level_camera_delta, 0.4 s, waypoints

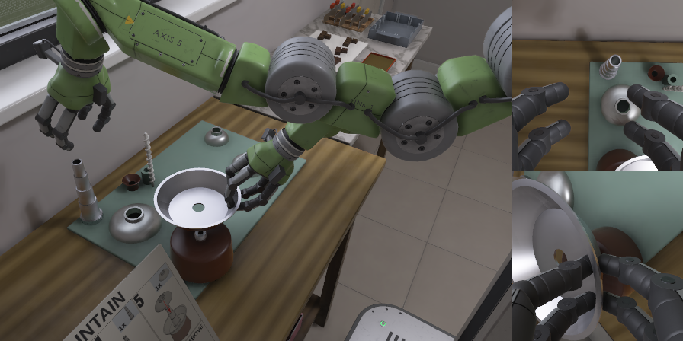R -15 620 647, -60 80 -7, 79 60 11, 0, tips 18 -7 145, 18 6 146, -18 5 145, -18 -8 146. L -297 461 645, -32 93 19, 51 0 86, 48, tips 18 32 147, 18 -32 147, -18 -32 147, -18 32 147. Base. Camera 765, 3 64 76, 100 -5 0

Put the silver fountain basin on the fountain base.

R505516469500487498500t500528481i500458466m500459466r500542467 L500500499500500500501t500500500i500500500m500500500r500500500 B500500500
